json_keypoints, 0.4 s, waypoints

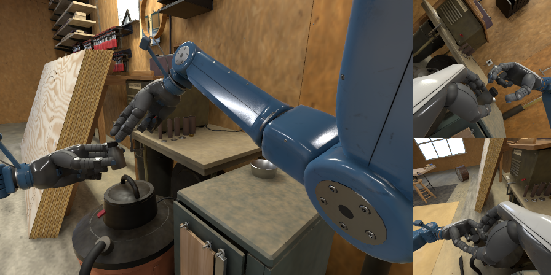R 601 76 196, -40 52 -76, 87 48 -12, 56, tips 21 28 176, 34 105 178, 9 105 178, -14 57 93, -30 55 85. L 587 94 128, 1 -100 3, -100 -1 1, 33, tips 23 -40 176, 34 -94 178, 9 -94 177, -15 -61 80, -31 -59 72. Camera 53 -195 345, 96 5 -26, 6 -100 3
{"right": {"points": [648.9, 13.5, 287.2, 568.4, 57.5, 201.1, 634.0, 94.1, 191.7], "thumb": [21.4, 27.9, 176.4], "index": [33.6, 104.7, 178.2], "middle": [8.7, 105.1, 178.0], "ring": [-14.0, 57.3, 93.3], "little": [-30.1, 55.4, 84.9]}, "left": {"points": [585.4, 214.0, 124.0, 560.2, 93.8, 128.3, 613.2, 94.4, 127.5], "thumb": [22.6, -39.8, 176.5], "index": [33.9, -94.4, 177.9], "middle": [9.1, -93.8, 177.4], "ring": [-14.6, -61.1, 79.6], "little": [-31.2, -59.5, 72.5]}}

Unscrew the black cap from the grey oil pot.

{"right": {"points": [642.3, 24.4, 271.4, 566.2, 70.9, 184.7, 623.0, 102.6, 176.6], "thumb": [21.4, 32.9, 176.4], "index": [33.6, 98.7, 178.2], "middle": [8.7, 99.7, 178.0], "ring": [-14.1, 57.3, 93.0], "little": [-29.6, 55.4, 84.0]}, "left": {"points": [585.9, 212.3, 121.4, 569.1, 92.2, 128.3, 607.2, 92.9, 128.4], "thumb": [26.5, -71.1, 166.3], "index": [31.4, -76.3, 172.2], "middle": [8.2, -81.0, 171.9], "ring": [-14.9, -61.6, 79.2], "little": [-30.6, -59.4, 72.5]}}
